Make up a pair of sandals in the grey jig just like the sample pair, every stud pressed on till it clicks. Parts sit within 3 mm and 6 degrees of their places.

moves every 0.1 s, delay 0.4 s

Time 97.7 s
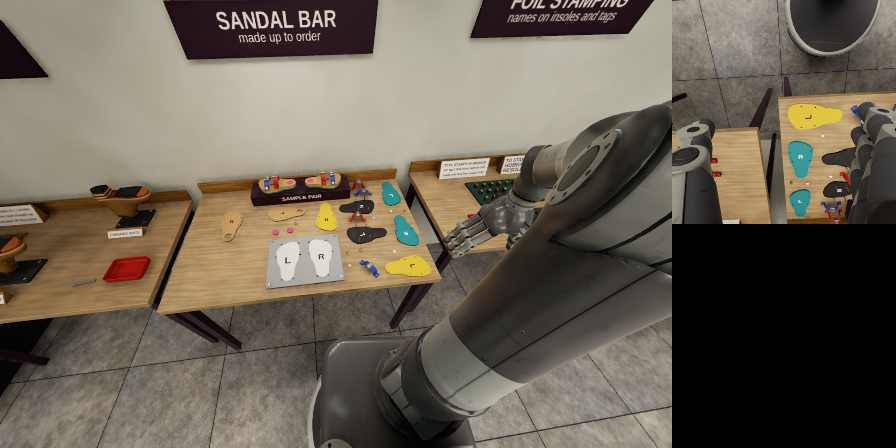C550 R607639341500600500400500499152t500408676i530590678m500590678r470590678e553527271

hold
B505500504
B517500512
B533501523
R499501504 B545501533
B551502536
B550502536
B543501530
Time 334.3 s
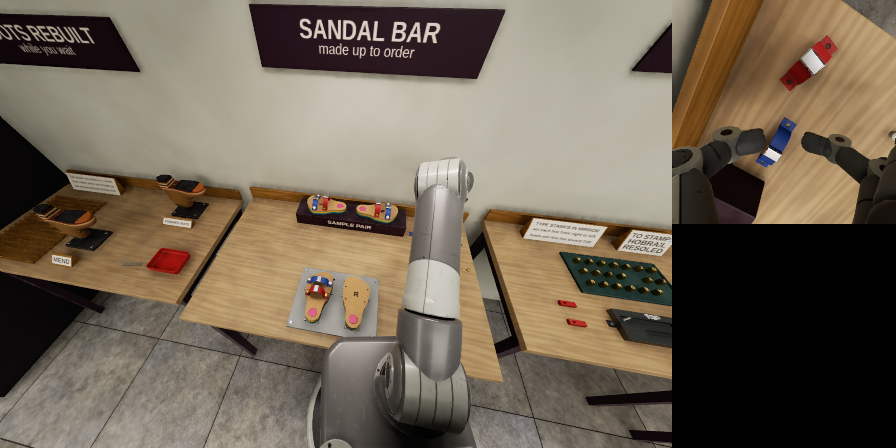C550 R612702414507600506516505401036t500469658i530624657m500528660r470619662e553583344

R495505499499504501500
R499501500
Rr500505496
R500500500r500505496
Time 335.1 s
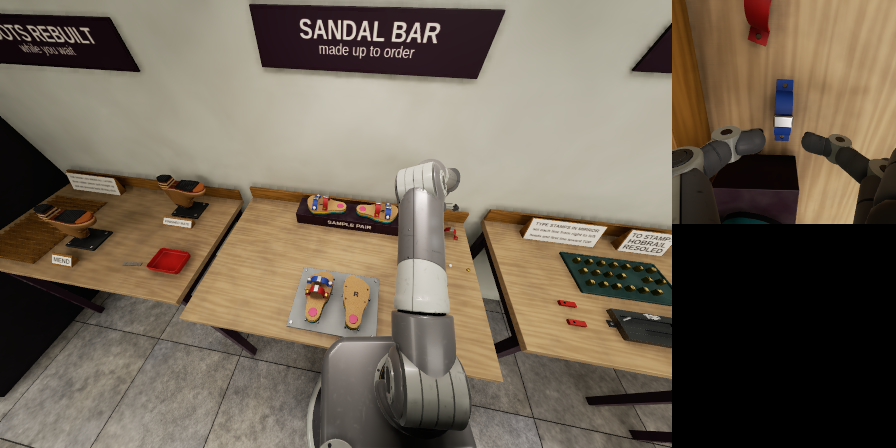C550 R602704414501600500481500402037t500469658i530625657m500528660r470621660e548588347

R500522500
R500519500
R500514500e505506501
R500506500r500503497
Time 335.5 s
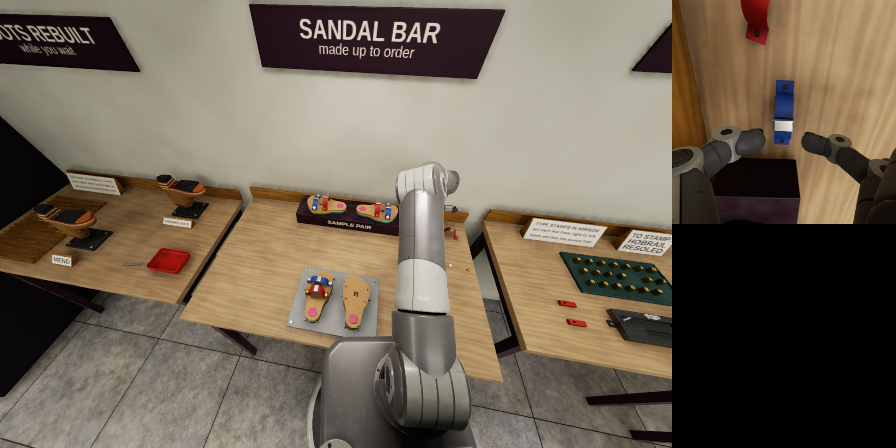C550 R602708414500600500481500402037t500469658i530625657m500528660r470621660e549589347

hold
R500500500
Rt500505500m500496500r500505496
Rm500495500
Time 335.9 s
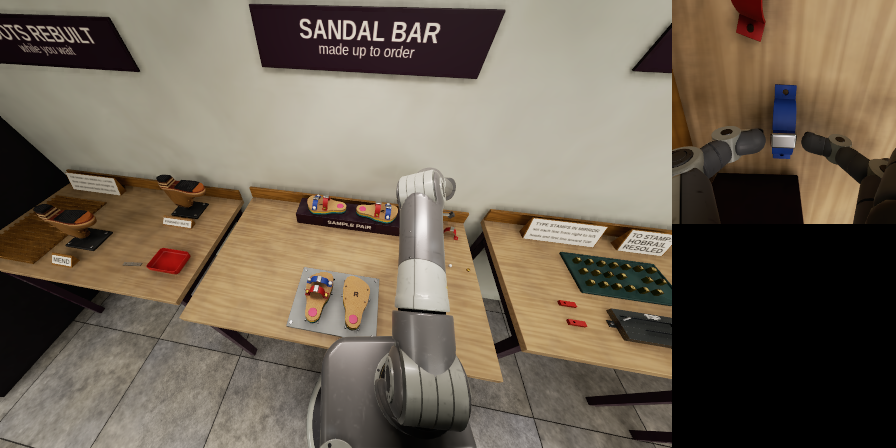C550 R602716414500600500481500402037t500469658i530625657m500528660r470621661e550594348

Rt500505500
Rt500504500m500495500
Rm500495500
Rt500503500
Rt500499499i500499500m500499499
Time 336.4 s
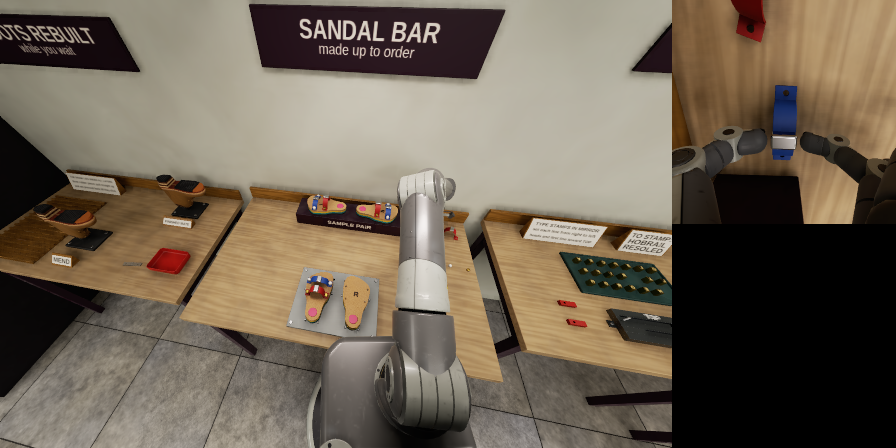C550 R602716414500600500481500402031t500471658i530625657m500526660r470623659e551594348

Rt500501498i500496503m500497498r500497502
Rt500502498i500493506m500495497r500493506
Ri500492506r500493506
Rt500503499i500492506m500495498r500492506
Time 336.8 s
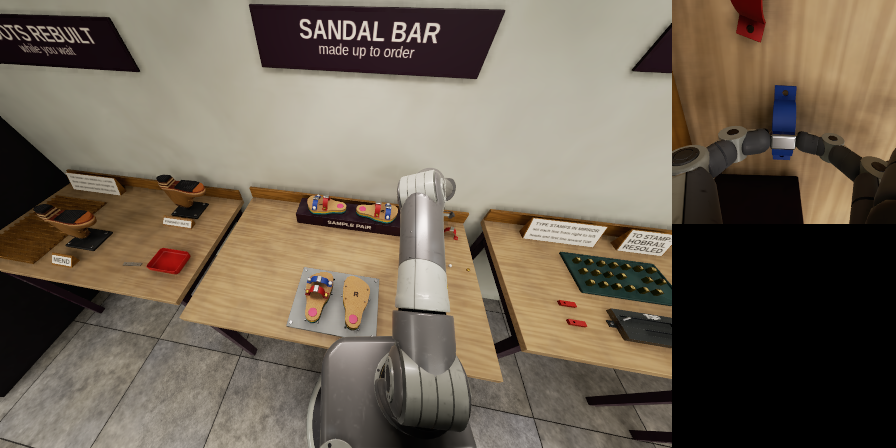C550 R602716414500600500481500402024t500474658i530624657m500522660r470625657e551594349

Ri500492506m500495499r500492506
Ri500492505r500492506
R500499500t500504499i500492505r500492505
R500495500i500492505m500495498r500492505
R500491500i500492505m500494498r500492505
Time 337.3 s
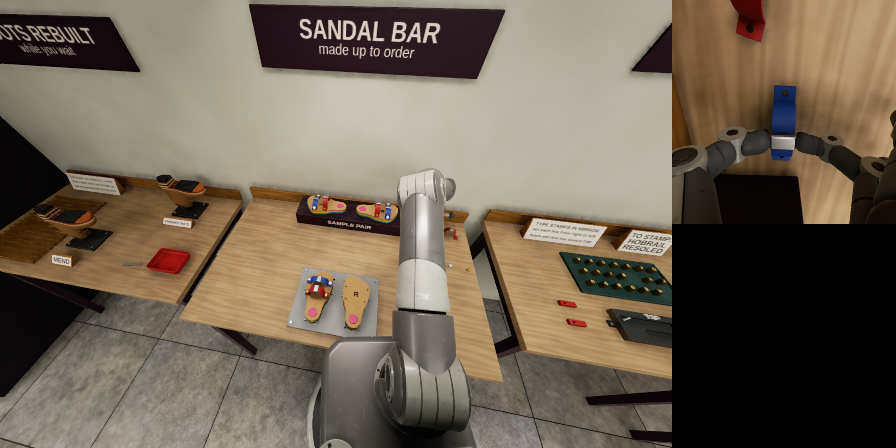C550 R602716414500600500481500402023t500474657i530616664m500521659r470617663e551594348

R500486500i500492504r500492505
R500483500i500491504
R500482500
R499482500
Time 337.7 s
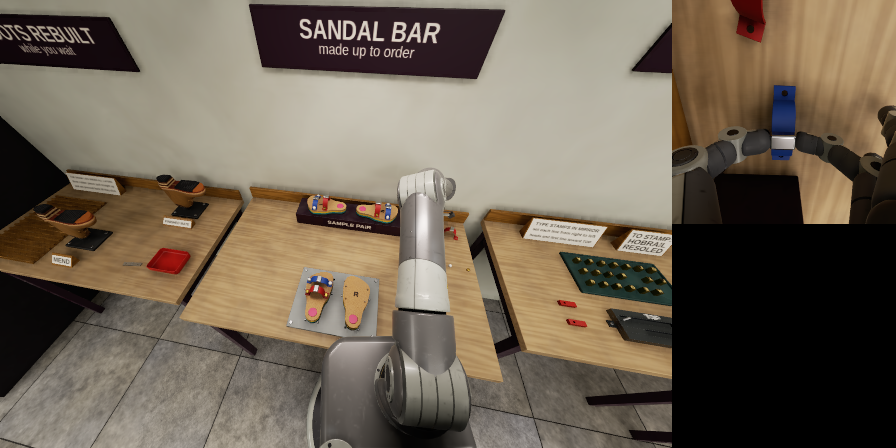C550 R602715414500600500481500402023t500475658i530607670m500521660r470607670e551594348

R500477500
R499472498500499500500
R490467490500489500500
R479466481500477500500
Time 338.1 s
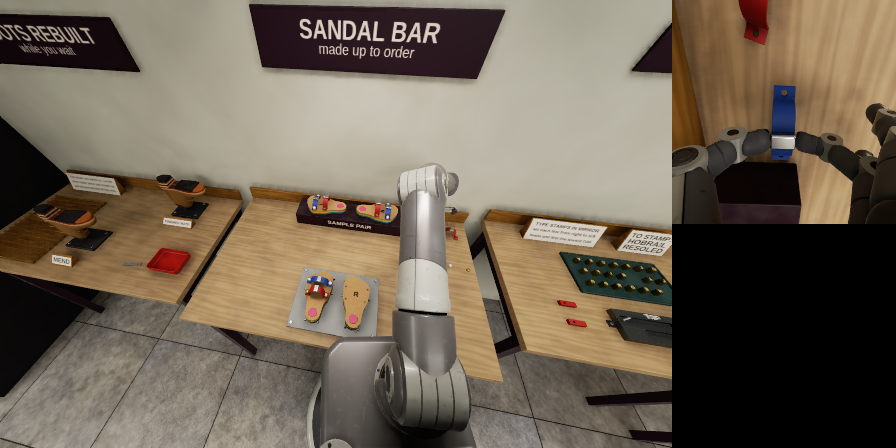C550 R602708414500600500481500402023t500475658i530597675m500521660r470600675e550589347

R470471473500468500500
R466480469499462500500
R464488468499460500500
R464493467499460500500
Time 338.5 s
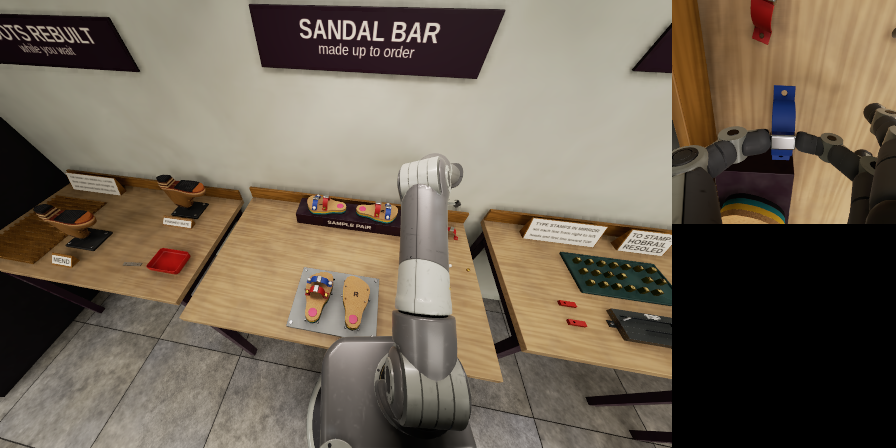C550 R600697412500600500488500401023t500475658i530596675m500521660r470599675e547580343

R464496466499460500500
R463498467499460500500
R463500468499460501500
R464500467499460501500
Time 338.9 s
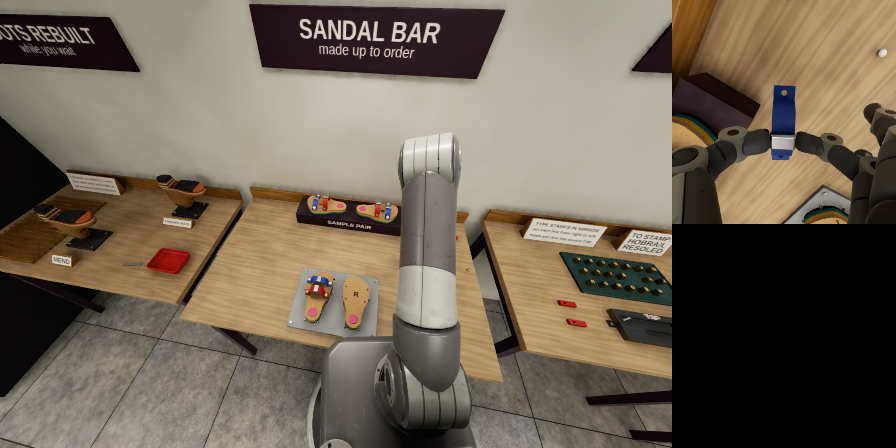C550 R586687400500600501542501409023t500475658i530596675m500521660r470599675e541561332

R465499467499461500500
R464499467499461500500
R464500468499460501500
R464500468500460501500
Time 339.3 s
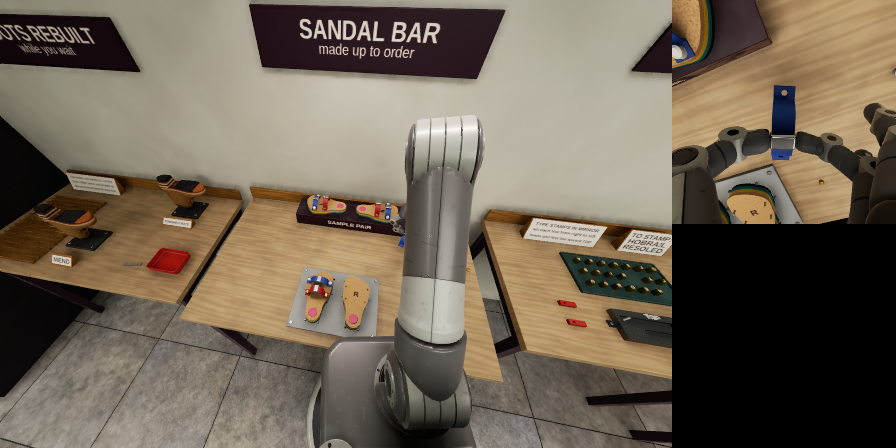C550 R570686385500600501587500451023t500475658i530596675m500521660r470599675e539548321

R465500468500461500500
R464500469499461500500
R464500472499460500500
R464500473499460501500
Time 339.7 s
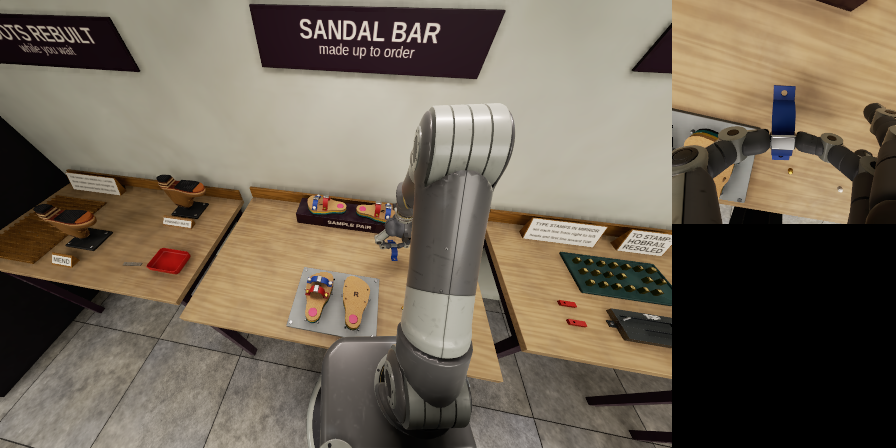C550 R554686371500600500599500510023t500475658i530596675m500521660r470599675e538540310

R464502470499461501500
R466505468500464500500
R472510471500470500500
R480514476499477501500
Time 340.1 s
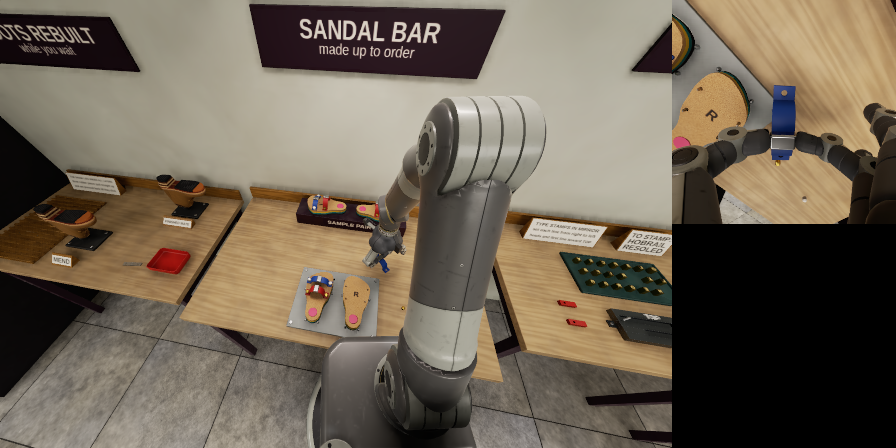C550 R538686357500600500575499566023t500475658i530596675m500521660r470599675e536535301

R489515486499487501500
R496513494500495501500e502505511
R499507498e503503508
Re502501503
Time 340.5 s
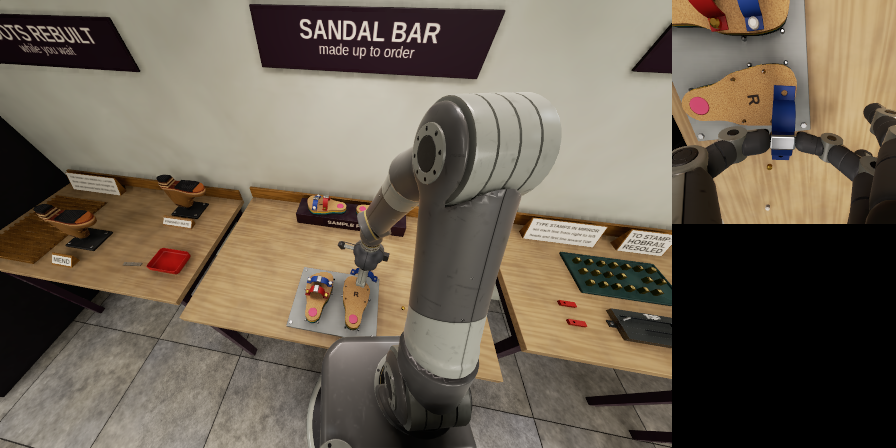C549 R524688344500600501529499596023t500475658i530596675m500521660r470599675e533533297

hold
Rt500503499i500499501m500493496r500500499
hold
hold
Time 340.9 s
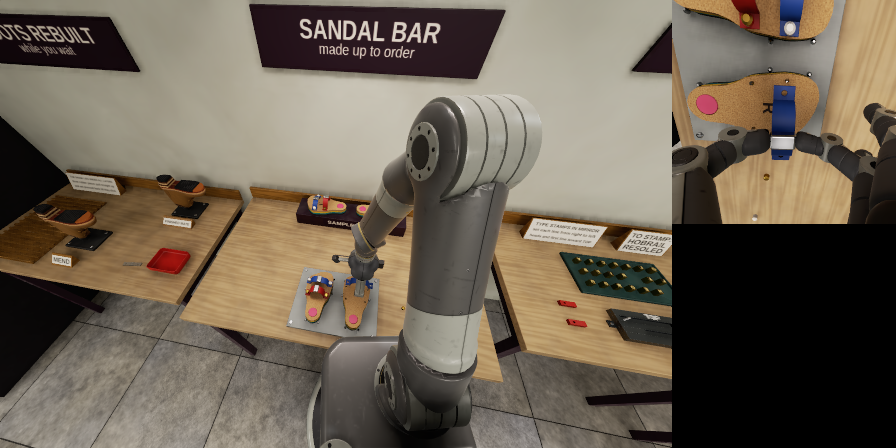C550 R520694340499600500517500599023t500475658i530596675m500521660r470599675e533535300

R500500501m500494497r500496501
R501500501
R501500501
hold
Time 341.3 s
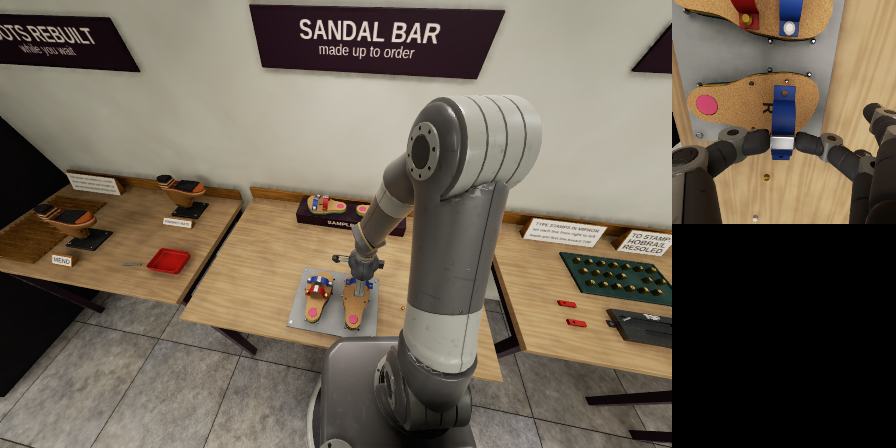C550 R520694340499600500517500599022t500475658i530595676m500520659r470598675e533535300

hold
R497505500500500499500
R495512501
R495516501499500499500
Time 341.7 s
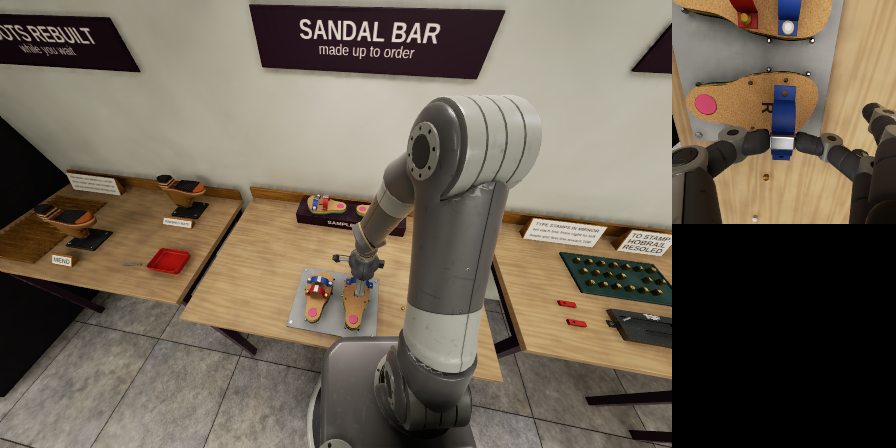C550 R521694341499600500517500599022t500475658i530595676m500520659r470595676e533535300

R498516501
R499513500
R500508500
R500506500
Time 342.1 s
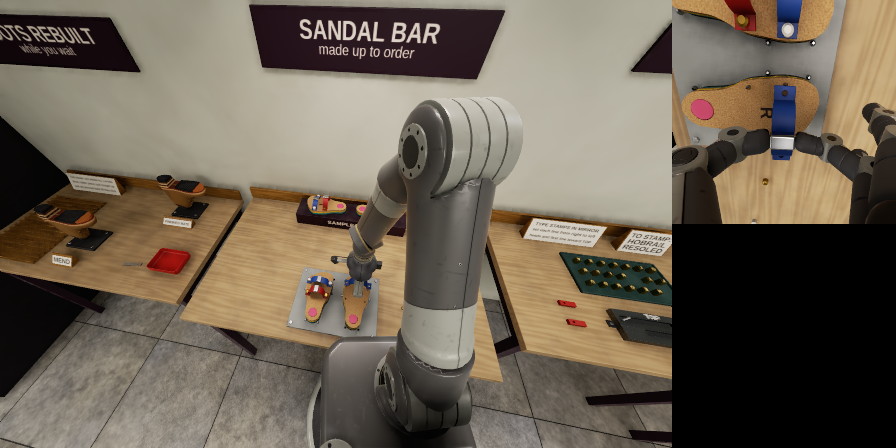C550 R519697341500600500517500599022t500475658i530595676m500520659r470595676e531536303

R500506500
R500507500
R500507500
hold
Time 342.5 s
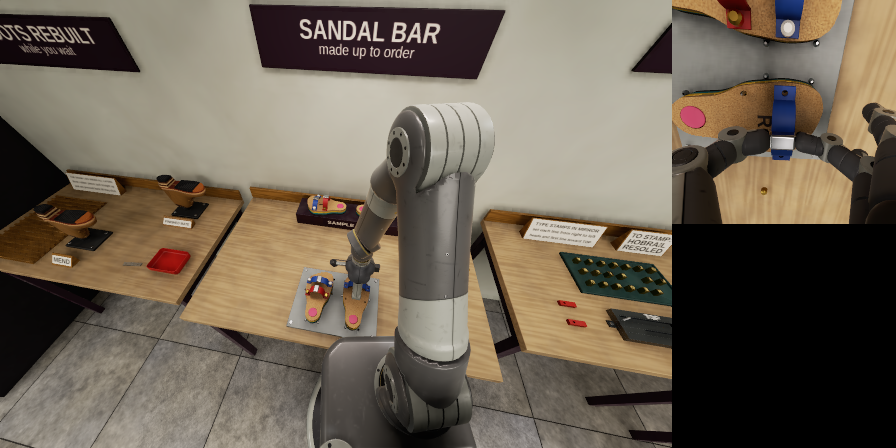C550 R519702341501600499517501599022t500475658i530595676m500520659r470595676e529540309

hold
hold
hold
Rt500502499m500495498
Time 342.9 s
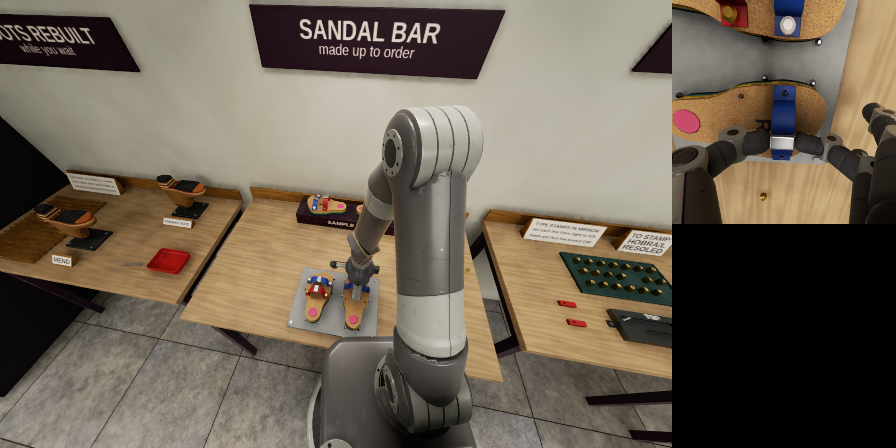C550 R519705341501600499517501599022t500475658i530595676m500520659r470595676e528542312

Rt500501500m500498500
Rt500499500m500501500
Rt500498500m500502500
R500501500t500496500m500503500
Rt500496500m500504500
R500500500i500502499m500504500r500502499
Rt500499500i500515492m500504500r500516492
Ri500517491r500520489
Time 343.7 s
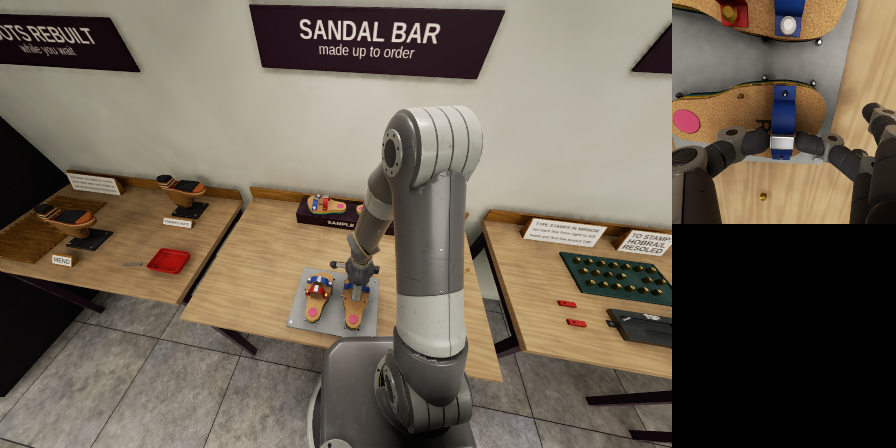C550 R519705341501600499517501599025t500473658i530595676m500522660r470595676e528542312

Ri500516490
R500499500i500515489r500515489
R500495500i500513490r500511492
R501490500t500505500i500511492m500496500r500510492
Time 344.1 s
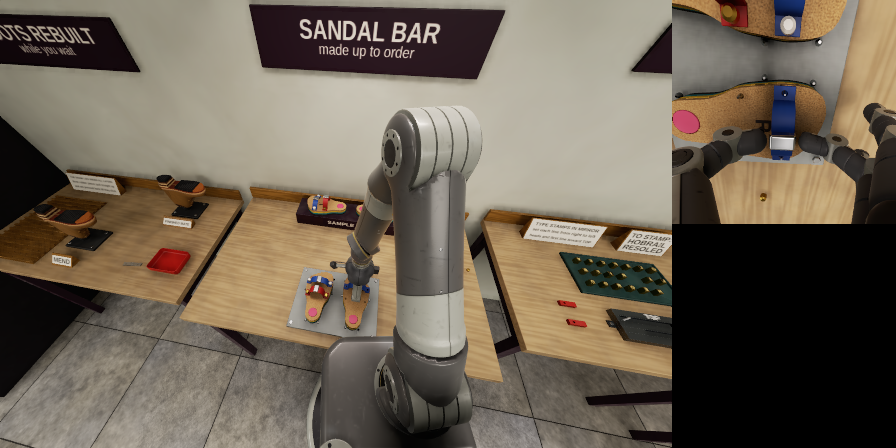C550 R519705341501600499517501599033t500470658i530598674m500526660r470598674e528542312

R507484500t500503499i500505496m500496499r500504497
R515482501t500510496i500496503m500485493r500497503
R530487503t500500499i500500499m500498499r500501499
R543494504t500508497i500497502m500487495r500498501
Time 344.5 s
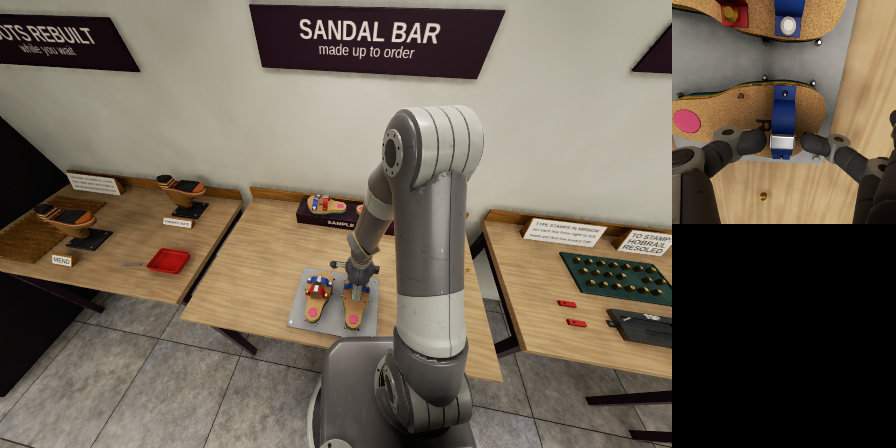C550 R519704341501600499517501599034t500470658i530619661m500527660r470620661e528542311

R550498502t500499502i500504497m500505504r500503498
R551500498t500503499i500500501m500495499r500499501
R551500494t500497502i500503498m500507504r500502498
R551500491t500498501m500505502
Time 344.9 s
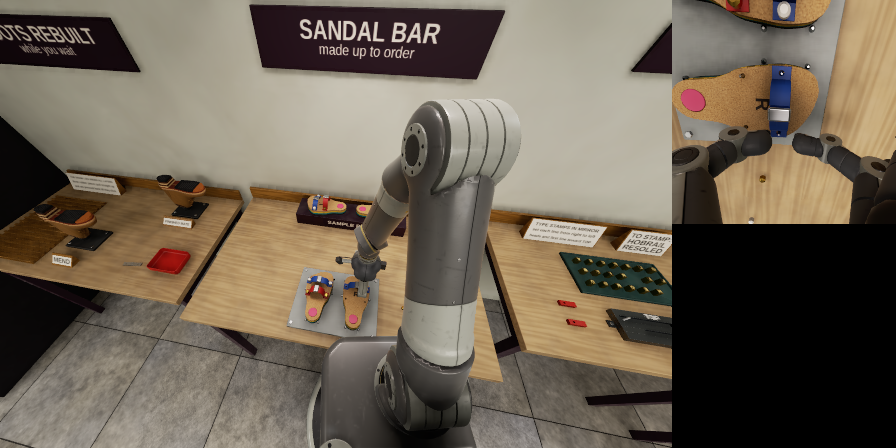C549 R526698342501600500517500599018t500476656i530621660m500518656r470622659e534537305

R550500488
R548499485
R547499482
R546500479
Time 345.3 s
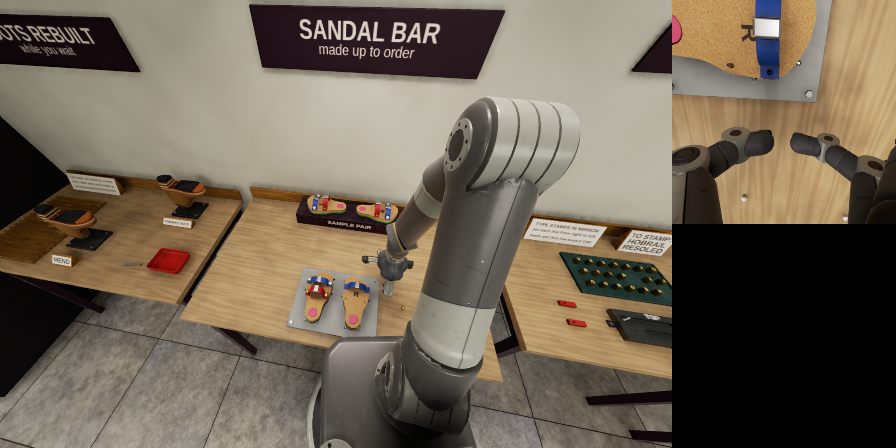C550 R548697341500600499517501599016t500478656i530624658m500517658r470623658e548537303

R545500476
R543500474
R541502471501501499500
R538506469
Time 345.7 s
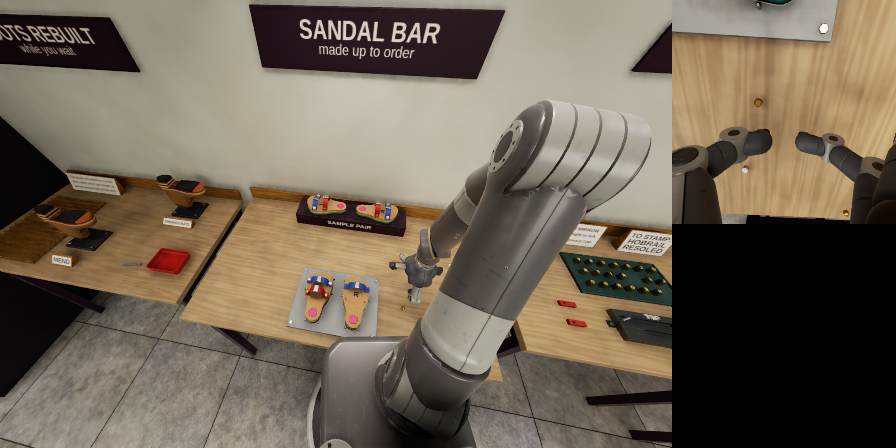C550 R570697334500600499517501599023t500476657i530624657m500522660r470624657e560537298

R532512470
R524517475499500500500
R514516485
R506512493
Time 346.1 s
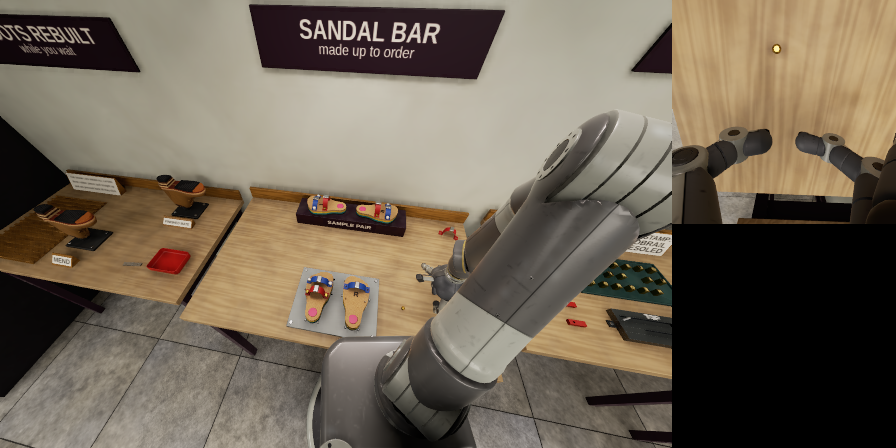C550 R589698323500600500517500598023t500476657i530624657m500522660r470624657e570537291

R502507498
hold
hold
hold
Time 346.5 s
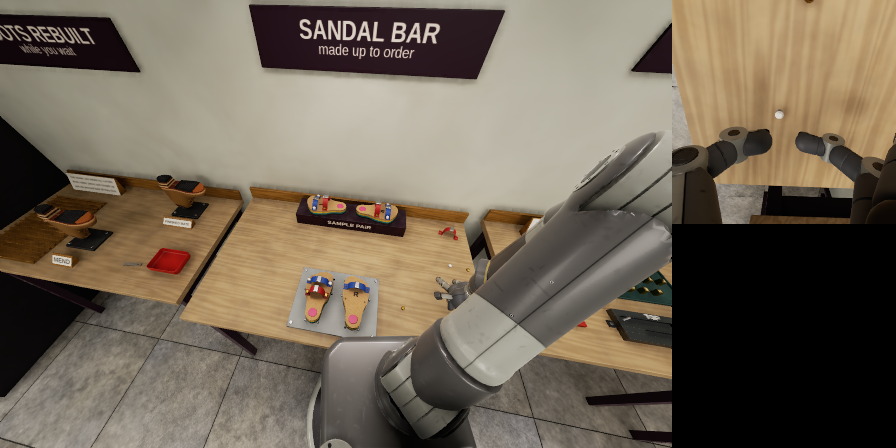C550 R599704312500600500518500598023t500476657i530624657m500522660r470624657e580541288

R500504499
R500509499
R500516499
R500521499
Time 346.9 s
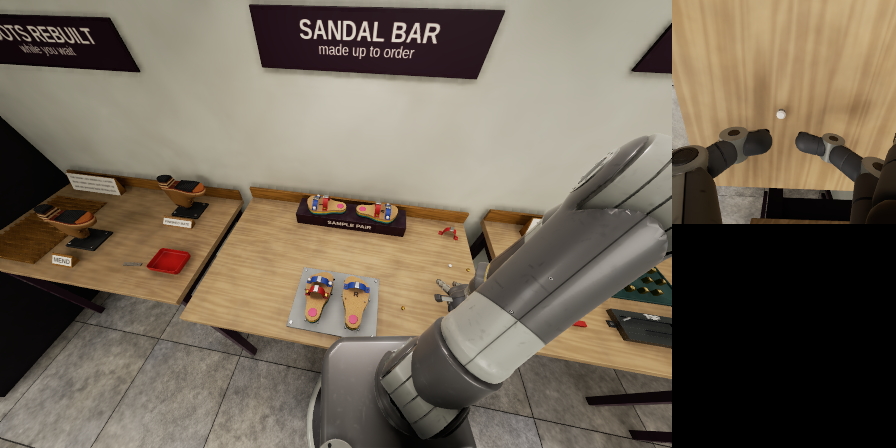C550 R600706312500600500518500598023t500476657i530624657m500522660r470624657e582542290

R500522499
R500519500
R500514500
R500510500
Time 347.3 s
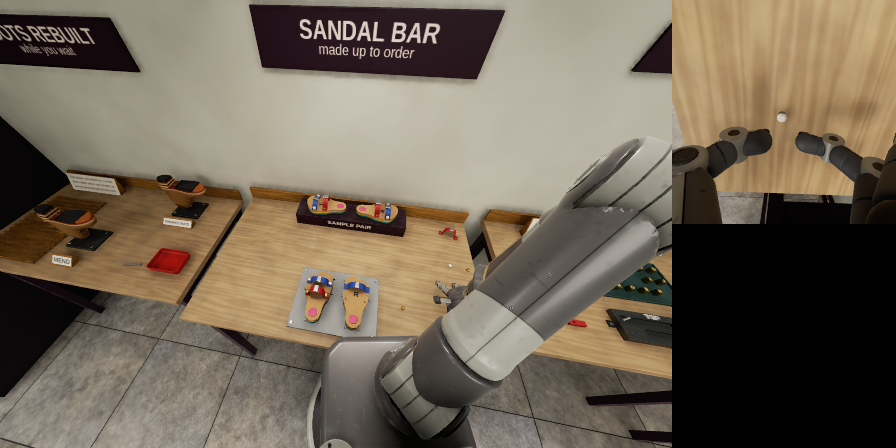C550 R600710311500600500518500598023t500476657i530624657m500522660r470624657e584545293

R500505500
hold
hold
Rt500506500m500496500
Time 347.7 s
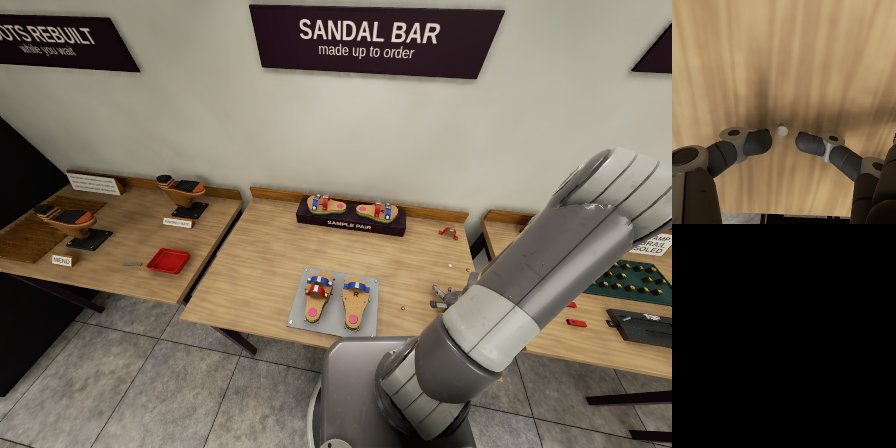C550 R600718311500600500518500598023t500476657i530624657m500522660r470624657e589552299

hold
Rm500495500
Rt500504500m500496500
Rm500496500
Rt500503500m500496500
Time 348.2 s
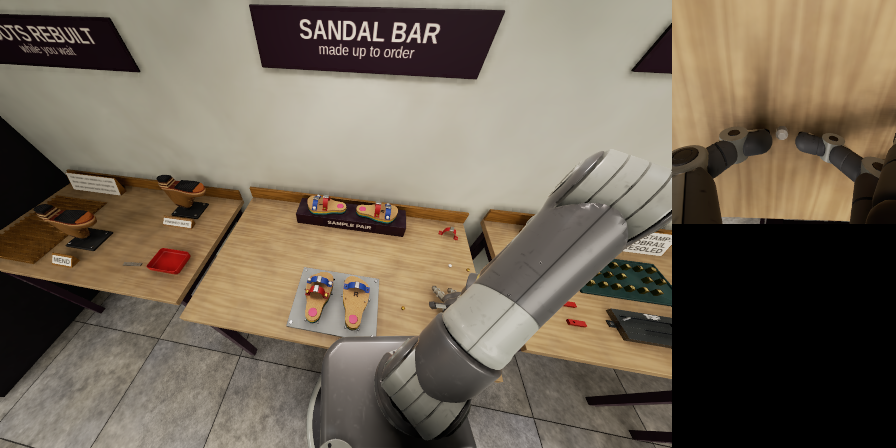C550 R600720311500600500518500598022t500476657i530624657m500522660r470624657e589553300

Rt500503500m500496500
Rt500504500m500496500
Rt500504500m500496500
Rt500500499m500499499
